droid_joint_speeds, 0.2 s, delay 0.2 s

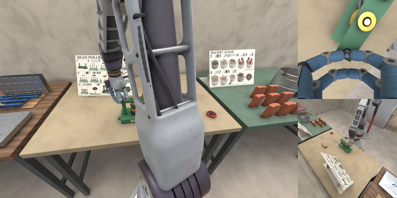R joints 28 14 120 0 46 168, 694 -205 144, 0 0 -100, -96 26 0, 7, tips 19 -11 131, 18 12 131, -18 5 129, -18 -5 129. Torso joints 344. Head -56 37. Camera 283 119 530, 45 -66 -60, -82 -57 0

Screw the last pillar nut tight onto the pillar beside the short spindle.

[0.01, -0.03, 0.04, -0.01, -0.02, -0.88, 0.93, 0.000, -0.015, 0.005, 0.000, 0.028, 0.008, 0.000, 0.023, 0.008, 0.000, -0.023, 0.008, 0.000, 0.00, 0.00]
